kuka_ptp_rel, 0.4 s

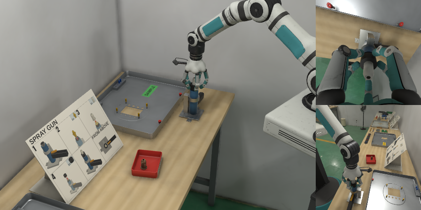R joints 0 52 78 0 50 108, 700 0 171, 0 0 -100, -31 -95 0, 46, tips 0 -31 145, 29 -10 146, 20 24 145, -18 26 146, -30 -9 146. Torso joints 851. Camera -487 1318 1191, 62 -57 -54, -67 -74 -1

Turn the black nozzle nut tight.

PTP_REL {A1 -0.01, A2 -5.06, A3 0.61, A4 -0.01, A5 4.45, A6 0.03}
GRIP(73.6)
SET_thumb({thumb_x 0.0, thumb_y -12.1, thumb_z -0.2})
SET_index({index_x 11.4, index_y -3.1, index_z 0.0})
SET_middle({middle_x 6.1, middle_y 9.7, middle_z -0.4})
SET_ring({ring_x -6.8, ring_y 9.0, ring_z -0.4})
SET_little({little_x -10.7, little_y -3.9, little_z -0.2})
